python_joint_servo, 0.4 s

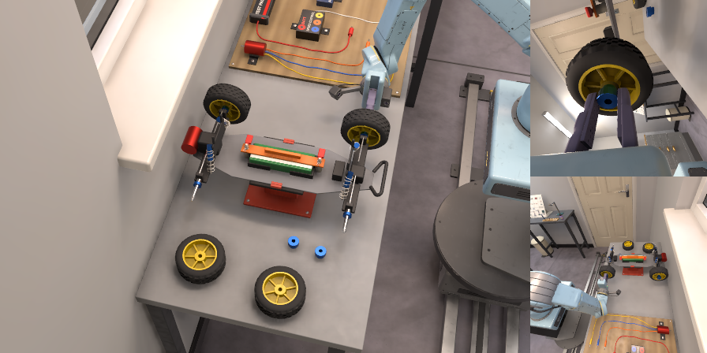R joints 9 49 12 120 57 98 72, 487 196 116, -1 100 1, -2 1 -100, 23. Torso joints 495. Base. Camera 463 1164 1301, 15 -53 -83, -97 -25 -2
arm.servo_j([0.156, 0.862, 0.210, 2.103, 0.994, 1.711, 1.259])
arm.gripper.move(0.023)
torso.move(0.495)
base.move(0.000, 0.000, 0.000)

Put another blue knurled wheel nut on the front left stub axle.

arm.servo_j([0.063, 0.834, 0.092, 2.139, 0.981, 1.825, 1.994])
arm.gripper.move(0.034)
